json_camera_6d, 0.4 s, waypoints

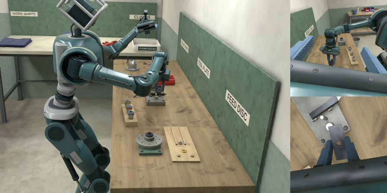R 83 -43 1897, 1 81 59, 98 12 -18, 28. L 11 -399 2003, 6 43 -90, -97 24 5, 110. Base. Camera 758, 4 -93 -36
{"right": {"position": [0.083, -0.043, 1.897], "rotation": [0.219, -0.574, 0.789, 0.976, 0.121, -0.183], "gripper": 0.028}, "left": {"position": [0.011, -0.399, 2.003], "rotation": [-0.243, -0.869, -0.431, -0.968, 0.244, 0.054], "gripper": 0.110}, "base": [0.000, 0.000, 0.000]}

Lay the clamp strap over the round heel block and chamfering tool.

{"right": {"position": [0.070, -0.057, 1.957], "rotation": [-0.030, -0.619, 0.785, 0.999, 0.015, 0.050], "gripper": 0.018}, "left": {"position": [0.011, -0.399, 2.002], "rotation": [-0.243, -0.869, -0.431, -0.968, 0.244, 0.054], "gripper": 0.110}, "base": [0.000, 0.000, 0.000]}
